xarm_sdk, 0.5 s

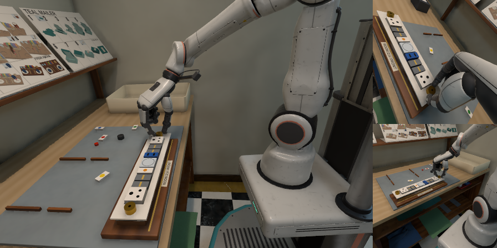R 485 -132 82, 0 0 -100, 88 48 0, 9, tips 21 44 177, 22 88 177, 9 61 106, -14 57 94, -30 56 85. Base. Camera 371 519 429, 1 -90 -45, -100 2 -6
arm.set_servo_cartesian([484.9, -131.9, 82.2, 179.8, 0.2, 118.8])
arm.set_gripper_position(59)
arm.move_thumb(21.5, 44.1, 176.6)
arm.move_index(22.0, 88.1, 177.0)
arm.move_middle(9.0, 61.5, 105.7)
arm.move_ring(-14.0, 57.1, 93.7)
arm.move_little(-30.1, 55.8, 84.5)
base.move(0.0, 0.0, 0.0)

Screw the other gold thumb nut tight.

arm.set_servo_cartesian([483.7, -130.2, 82.8, 180.0, 0.0, 99.4])
arm.set_gripper_position(98)
arm.move_thumb(21.5, 40.1, 175.5)
arm.move_index(20.9, 95.1, 177.6)
arm.move_middle(8.9, 61.3, 105.5)
arm.move_ring(-14.0, 57.1, 93.4)
arm.move_little(-30.5, 55.9, 84.7)
base.move(0.0, 0.1, 0.0)
